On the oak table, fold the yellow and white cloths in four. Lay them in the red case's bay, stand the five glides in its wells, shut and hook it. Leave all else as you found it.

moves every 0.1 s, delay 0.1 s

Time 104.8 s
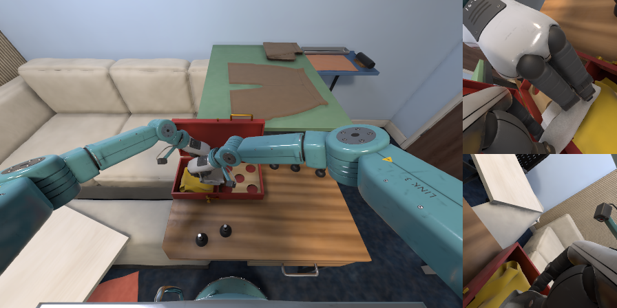C550 R468639339488596526401487500000t515538624i520552625m506545563e554566300 L468639359495595531400494501000t514463625i516448626m507455563e411572290 E500550

R478523500e471530481 L478522500
R481520501e472524481 L481519500
R485515501e474515484 L486514500
R489512500e479509488 L489512499
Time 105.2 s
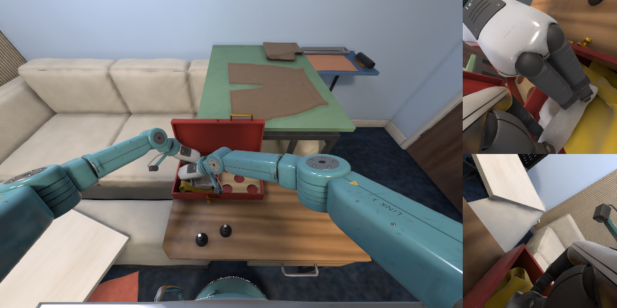C550 R460647339487596526401487501000t514538624i517552625m506545563e545574294 L460647359494595531400493501000t514463625i516448626m507455563e410574288 E500550

R494507500t503515495i502487495e488504493 L494506500
Rt502509497i501492497e496502497
Rt502507498i501494498 L500500500
Rt502508498
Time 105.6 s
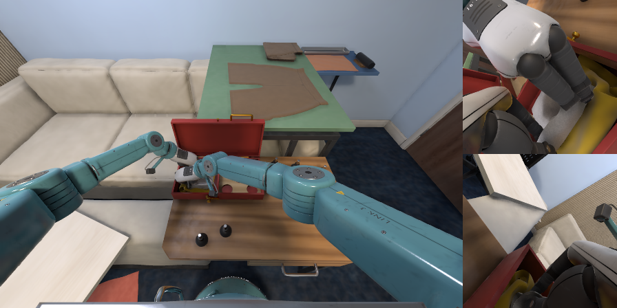C550 R457650339487596526401487501000t514537624i517552625m506545563e539577290 L457650359494595531400493501000t514463625i516448626m507455563e410576287 E500550

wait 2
Rt502506498i501495498m500500501 Lt502480493i503519492m500500501
Rt501499499i499503499m500498503 Lt501492496i501506497m500501505
Rt501492500i498511500m500500506 Lt501506499i499491500m500501509
Rt501489501i498514501m500499507 Lt500511499i497486499m500500508
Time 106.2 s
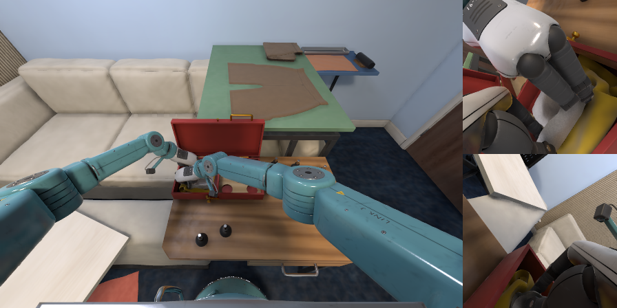C550 R457650339487596526401487501000t514537624i517553625m506544564e539577290 L457650359494595531400493501000t515462625i518447626m507455564e410576287 E500550

Rt501489501i499513501 Lt500513500i498484499m500500506
Rt500494500i499506500m500500502 Lt500509501i499490500
Ri500502500m500500502 Lt500503500i500496500
Rm500500502 Lm499500501
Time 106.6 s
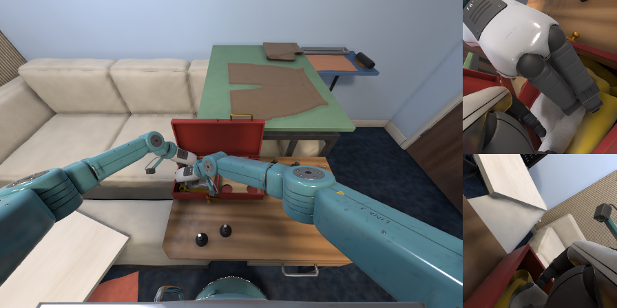C550 R457650339487596526401487501014t515527624i515567625m507543571e539577290 L457650359494595531400493501015t515474624i515432625m507456573e410576287 E500550

Lt500499500i500501500
Rm500500502
R500494500m500500502 L500494500
R500484500 L500484500
R502472499e521488513 L500471499
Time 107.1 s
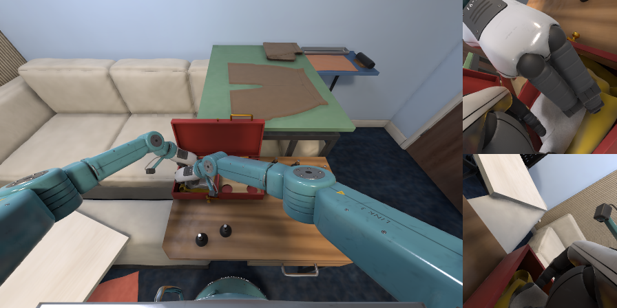C550 R457649339487596526401487501014t515526624i515568625m507543573e540576291 L457649359494595531400493501015t515474624i515432625m506456574e410575287 E500550

R506460495e531487515 L501460497
R517459489e543487515 L503460490
R530467481 L504468481
R540479475 L505479474
